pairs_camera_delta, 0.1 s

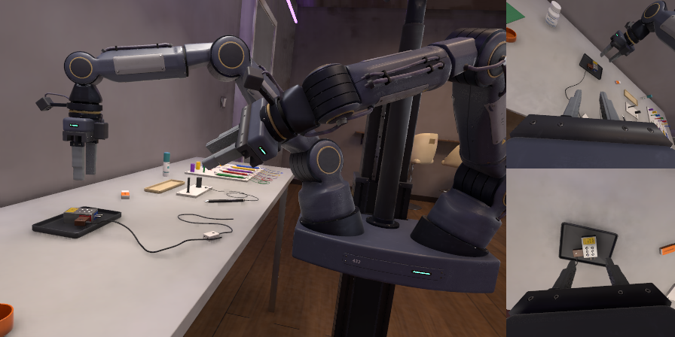R -378 8 749, -8 98 16, -10 -17 98, 56. L -71 -25 583, -83 38 42, 6 -68 73, 34. Camera 281, 9 -98 -16

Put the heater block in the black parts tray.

done
